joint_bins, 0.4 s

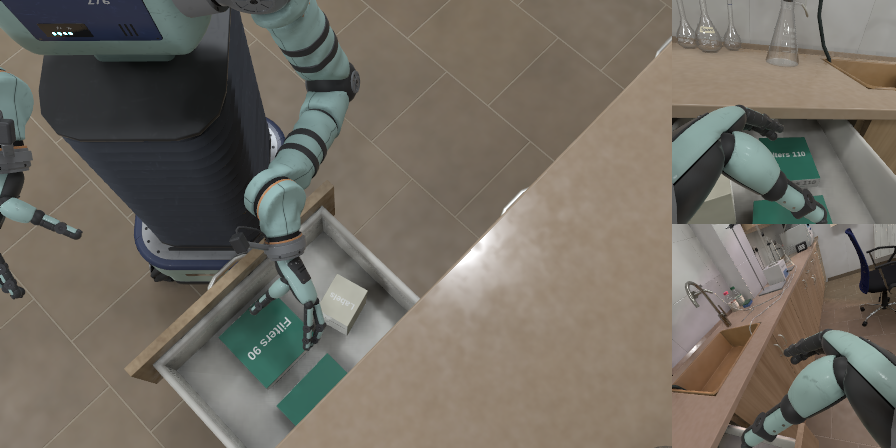R joints 113 48 -87 136 77 -110 -130, 446 -3 1167, 60 68 -41, 68 -71 -18, 81, tips 13 -10 103, 18 89 104, 3 90 105. L joints 2 20 -8 124 13 -77 118, 484 263 908, 66 -41 -63, -53 -85 0, 81, tips 13 10 103, 18 -89 104, 3 -89 105. Torso joints 275. Camera 649 359 1952, -30 -1 -95, 0 100 -1

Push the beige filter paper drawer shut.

128 128 128 128 128 128 128 255 128 128 128 128 128 128 128 128 128 132 102 89 140 100 102 139 255 128 128 128 128 128 128 128 128 128 128
